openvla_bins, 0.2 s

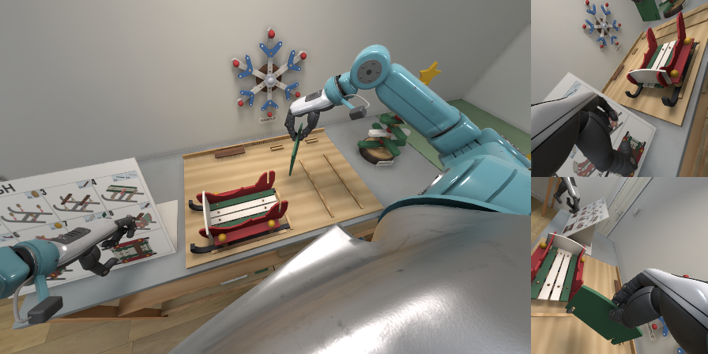R 95 -120 515, -5 59 80, -95 -28 15, 1, tips 15 39 124, 23 54 126, 6 55 125. L -328 168 412, 1 62 79, -18 78 -60, 27, tips 16 -18 107, 16 -76 108, 6 -43 74. Base. Head -35 52. Camera 594, 0 -62 -79

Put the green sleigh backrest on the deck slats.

115 139 108 127 109 106 0 128 128 128 128 128 128 128 128 128 128 128 128 128 128 128 71 128 128 128 128 128 128 128 128 128 128 128 128 128 128
